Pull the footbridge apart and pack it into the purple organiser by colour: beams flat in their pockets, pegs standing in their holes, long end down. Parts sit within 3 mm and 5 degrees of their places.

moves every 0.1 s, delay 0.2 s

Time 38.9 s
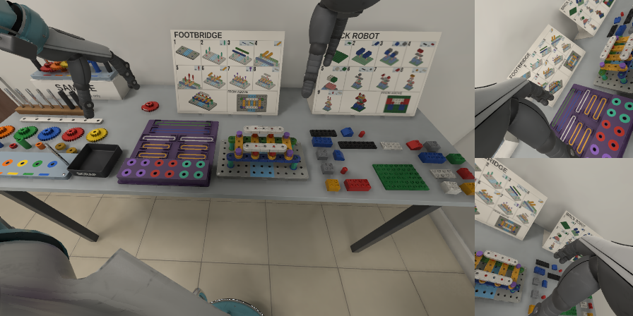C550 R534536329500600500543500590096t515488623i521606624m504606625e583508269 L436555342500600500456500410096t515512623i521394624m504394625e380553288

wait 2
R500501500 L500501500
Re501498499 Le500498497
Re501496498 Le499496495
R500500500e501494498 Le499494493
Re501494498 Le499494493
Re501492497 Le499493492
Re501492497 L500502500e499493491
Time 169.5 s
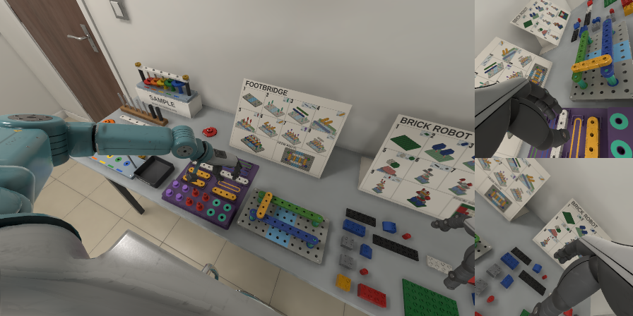C550 R605601277500600500544500590096t515488623i521606624m504606625e630538192 L497636344503600501402503481027t515474624i524432625m507432625e409562318

L543490470500533500500
L545492469500531500500
L541500472500525500500
L533508477500518500500
L520515486500510500500
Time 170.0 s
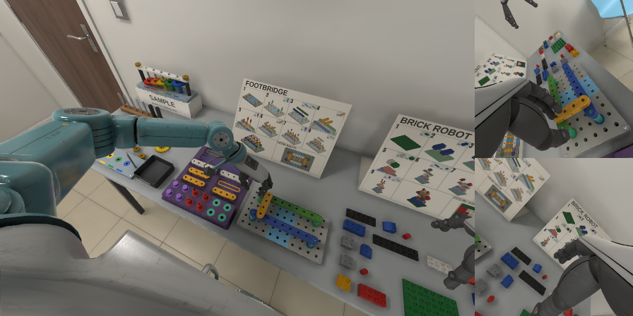C550 R605601277500600500544500590096t515488623i521606624m504606625e630538192 L521633328502600499408502539027t515474624i524432625m507432625e430566326

L508517495
L501511499
L500504500500500499500
hold
hold
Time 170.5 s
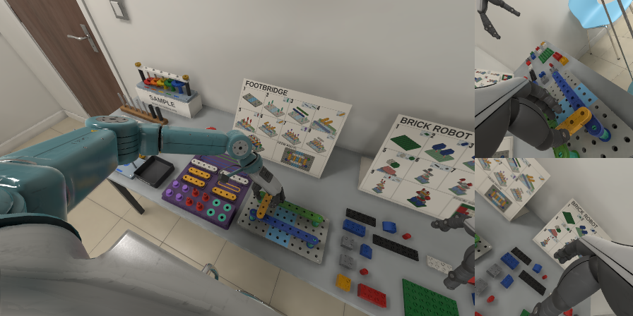C550 R605601277500600500544500590096t515488623i521606624m504606625e630538192 L525638325503600499411503545027t515474624i524432625m507432625e437570325

L499505500t500502500i500498500m500498500
L499510500500501500500
L499513500
L500511501e504502500
L500509500
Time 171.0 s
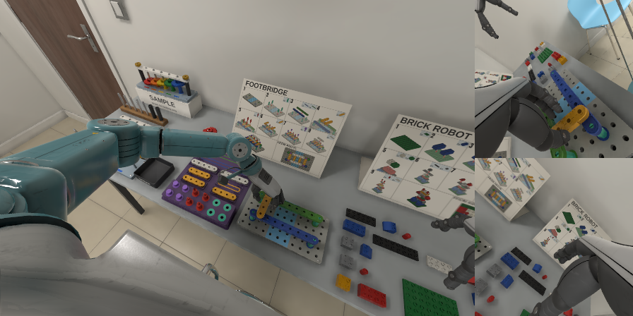C550 R605601277500600500544500590096t515488623i521606624m504606625e630538192 L524642325503600499411503545031t515476624i524430625m507430625e437572324

L500506501
hold
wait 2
Lt500495500i500505500m500505500
L500500499
Lt500495500i500506500m500505500
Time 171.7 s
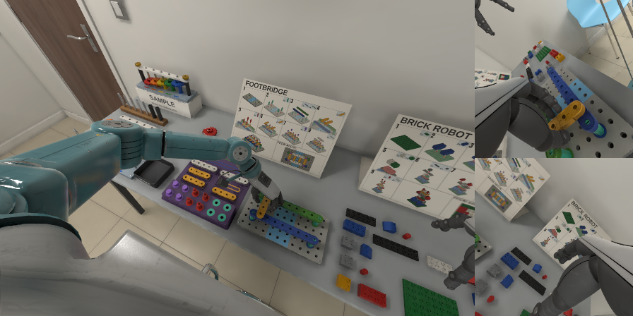C550 R605601277500600500544500590096t515488623i521606624m504606625e630538192 L524644325503600499411503545031t515476624i524430625m507430625e438573324

Lt500496500i500506500m500505500
Lt500501500i500501500m500505500
Lt500497499i499502499m500501499
Lt501492498i499502499m500501499
Lt501487497i499504499m499502498
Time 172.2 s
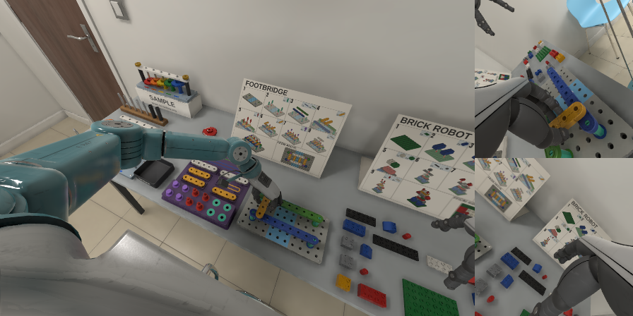C550 R605601277500600500544500590096t515488623i521606624m504606625e630538192 L524644325503600499411503545022t515474625i524436626m507437626e438573324

L500497500
L500491500i499506498m500505498
L496485504500495500500
L489482511500487500500
L481486517500479500500
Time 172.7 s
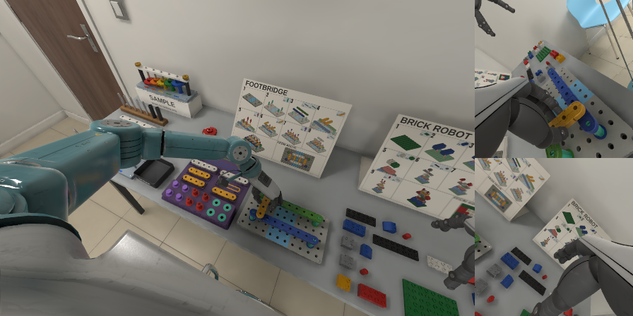C550 R605601277500600500544500590096t515488623i521606624m504606625e630538192 L524642325503600499411503545020t515471624i523436625m506435625e436571325

L477494521500471500500
L476501521500467500500
L477505520499465500500
L479506519499465500500
L480507518500465500500
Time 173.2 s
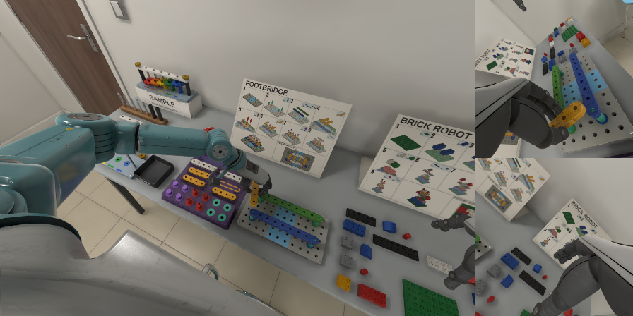C550 R605601277500600500544500590096t515488623i521606624m504606625e630538192 L514638335503600501400503500020t515471624i523436625m507436625e421568322

L480508518501465500500
L480509518501465500500
L479510519500465500500
L479512520500465500500
L479518520501467500500
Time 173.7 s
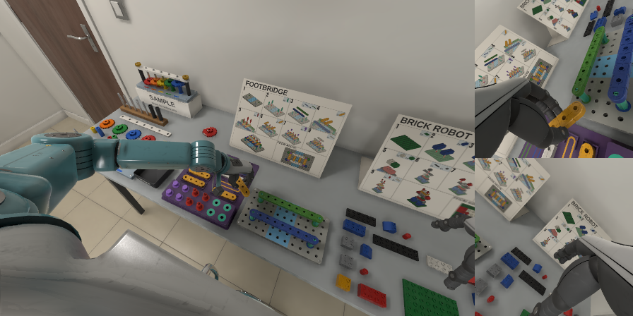C550 R605601277500600500544500590096t515488623i521606624m504606625e630538192 L503642344502600502420503441020t515471624i523436625m507436625e414575313

L481526518501471500500
L485529513500480500500
L493527506500491500500e508510495
L499519501
hold
